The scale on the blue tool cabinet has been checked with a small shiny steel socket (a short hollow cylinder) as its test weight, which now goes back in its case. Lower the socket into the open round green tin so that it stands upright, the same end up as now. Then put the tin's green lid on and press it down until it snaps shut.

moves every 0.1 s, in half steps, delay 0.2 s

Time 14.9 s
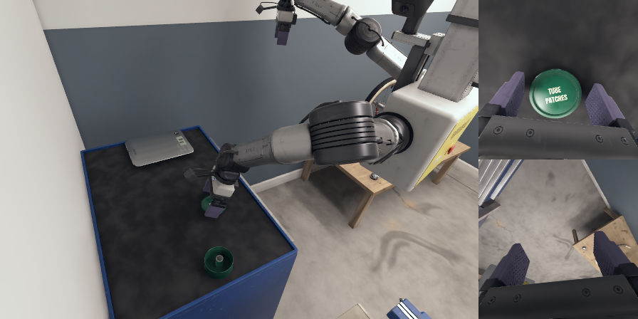C539 R550576543499600500502500600094e623560518 L492656388464593494484500599089e551561344

L500500500500500500460
L500500500500500500460
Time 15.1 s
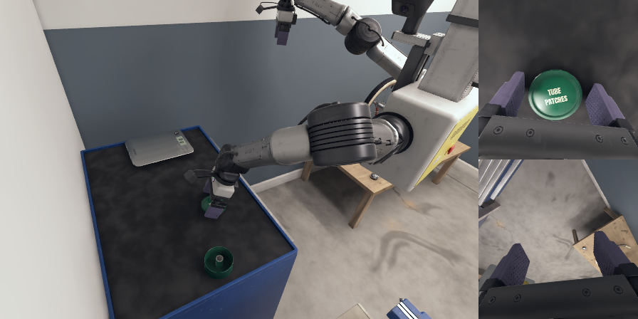C539 R550576543499600500502500600094e623560518 L492656388464593494484500599089e551561344

L500500500500500500460
L500500500500500500460
L500500500500500500460
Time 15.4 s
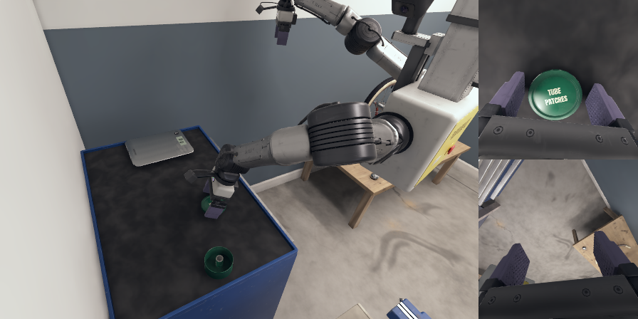C539 R550576543499600500502500600094e623560518 L492656388464593494484500599087e551561344

L500500500500500500490
L500500500500500500490
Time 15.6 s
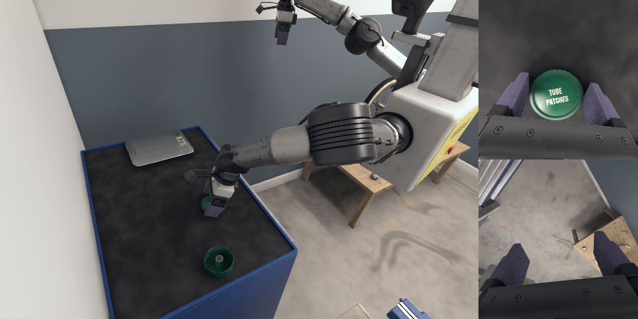C539 R550576543499600500502500600094e623560518 L492656388464593494484500599077e551561344

L500500500500500500490
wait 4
L500484500
L502466498
L501448492500494502500
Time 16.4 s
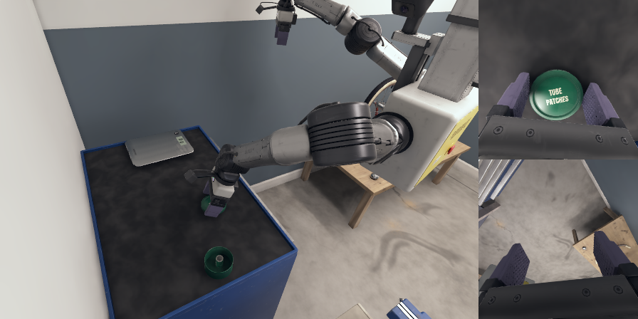C539 R550576543499600500502500600094e623560518 L492656388464593494484500599077e551561344

L503436480499490504500
L511438455499484504500
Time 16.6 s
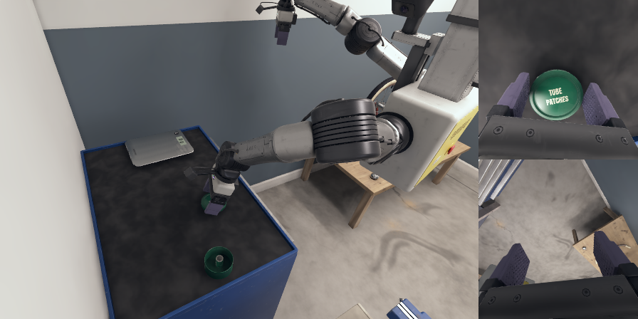C539 R550576543499600500502500600094e623560518 L492653388464593494484500599077e553558345

L517450430497480504500
L521468414497478506500
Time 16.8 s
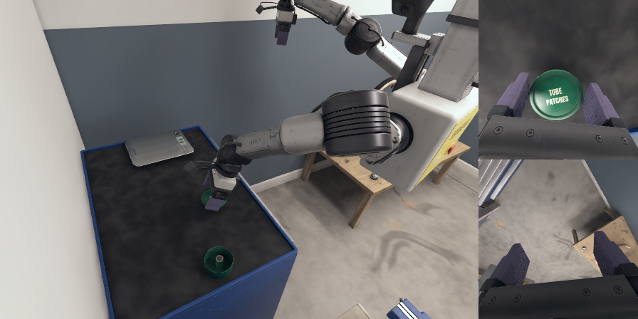C539 R550576543499600500502500600094e623560518 L493646386463592493480500598077e557554344

L522486406497478506500
L524496405497478504500
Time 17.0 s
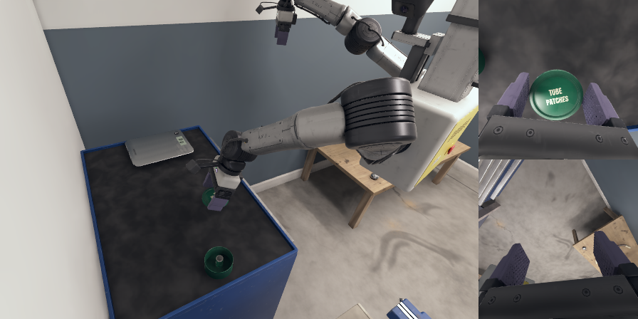C539 R550576543499600499502501600094e623560518 L494640379462592489473500596077e564549343

L524498405497478504500e547492483
L522502410497480506500
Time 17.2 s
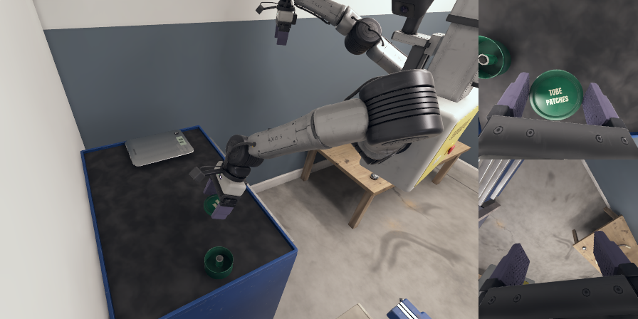C539 R550576543499600499502501600094e623560518 L498639366461591484463500593077e572545341

L520506418497482506500
L516508432497484504500
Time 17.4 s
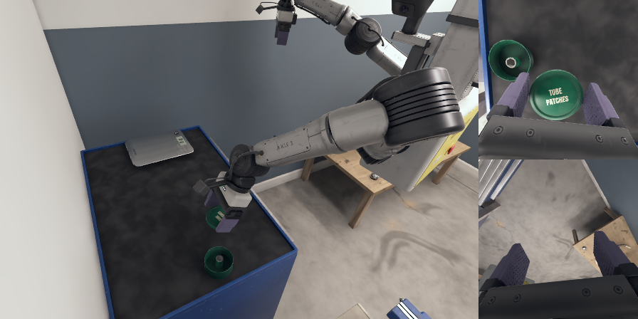C539 R550576543499600499502501600094e623560518 L500638358461590481458500591077e575545340

L512510447500488502500
L509514465500494502500
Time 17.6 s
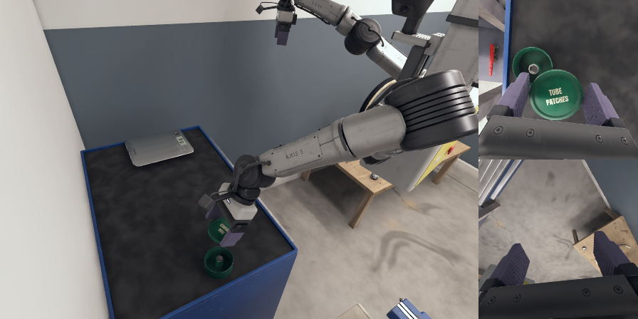C539 R550576543499600499502501600094e623560518 L502639349460589478451500587077e579545339

L507516479
L503512492498498500500
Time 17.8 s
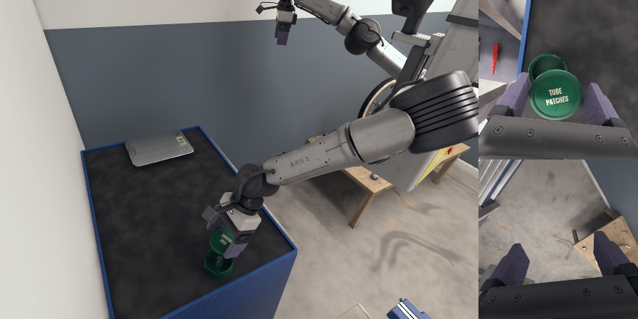C539 R550576543499600499502501600094e623560518 L503640343461589476447500585077e580545338

hold
L498500502500500500500
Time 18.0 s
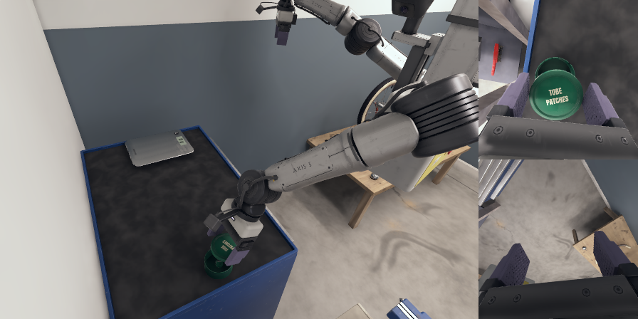C539 R550576543499600499502501600094e623560518 L504642340460588475447500585077e581546337

hold
hold
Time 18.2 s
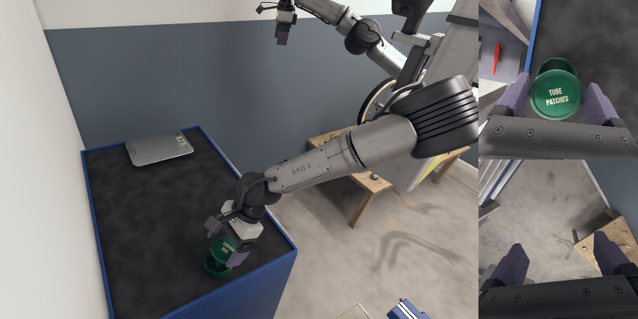C539 R550576543499600500502500600094e623560518 L504642340461588474446500584077e580546337

L494506497
L489512492
L485516490
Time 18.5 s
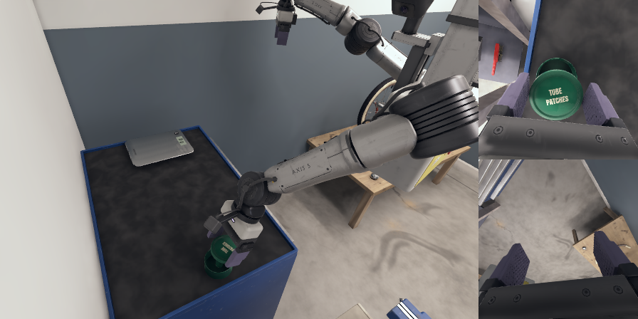C539 R550576543499600500502500600094e623560518 L504642340461588475446500584077e580546337

L485518490
L489516492
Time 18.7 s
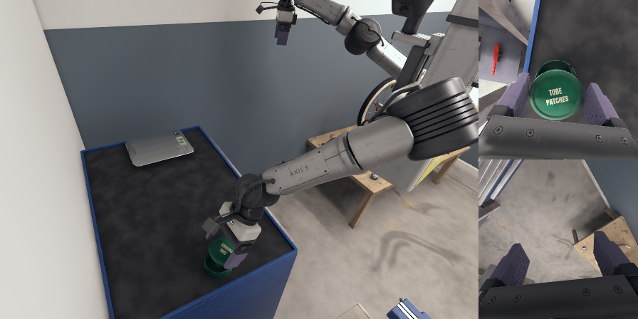C539 R550576543499600500502500600094e623560518 L503644340461588475446500584077e579547337

L493512495
L494508497500500498500
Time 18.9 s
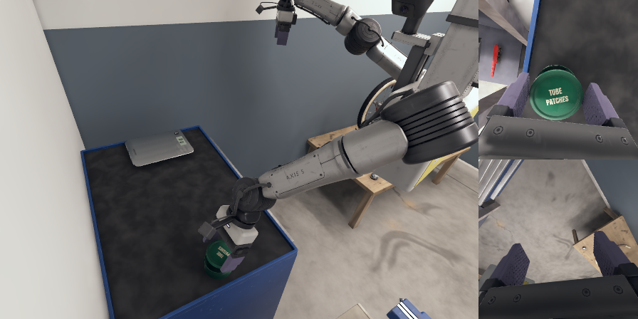C539 R550576543499600500502500600094e623560518 L501646338461588475446500584077e576549336

L494506497503500496500
L496506497505500495500
